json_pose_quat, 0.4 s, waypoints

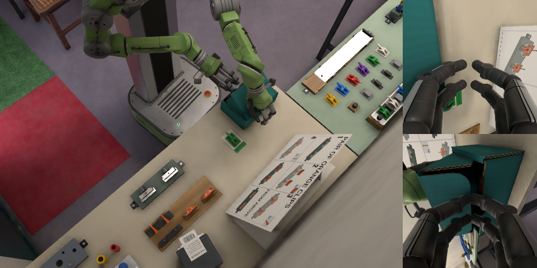R 408 -58 101, 88 16 -44, -46 5 -89, 0, tips 18 -5 146, 18 6 147, -18 7 146, -18 -4 147. L 580 -84 83, 43 -5 -90, 90 -10 43, 7, tips 19 10 147, 18 -12 147, -18 -12 147, -18 9 146. Base. Camera 774 -694 1364, -24 29 -93, 76 65 1
{"right": {"position": [0.408, -0.058, 0.101], "rotation": [0.427, -0.615, 0.587, -0.309], "gripper": 0.000, "thumb": [0.018, -0.005, 0.146], "index": [0.018, 0.006, 0.147], "middle": [-0.018, 0.007, 0.146], "ring": [-0.018, -0.004, 0.147]}, "left": {"position": [0.580, -0.084, 0.083], "rotation": [0.166, 0.726, 0.650, 0.149], "gripper": 0.007, "thumb": [0.019, 0.010, 0.147], "index": [0.018, -0.012, 0.147], "middle": [-0.018, -0.012, 0.147], "ring": [-0.018, 0.009, 0.146]}, "base": [0.000, 0.000, 0.000]}

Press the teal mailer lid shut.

{"right": {"position": [0.418, -0.057, 0.099], "rotation": [0.397, -0.631, 0.612, -0.265], "thumb": [0.019, 0.004, 0.142], "index": [0.018, -0.009, 0.140], "middle": [-0.018, -0.008, 0.139], "ring": [-0.018, 0.011, 0.139]}, "left": {"position": [0.576, -0.082, 0.087], "rotation": [0.256, 0.699, 0.626, 0.232], "index": [0.018, -0.012, 0.148], "middle": [-0.018, -0.015, 0.148], "ring": [-0.018, 0.010, 0.147]}}
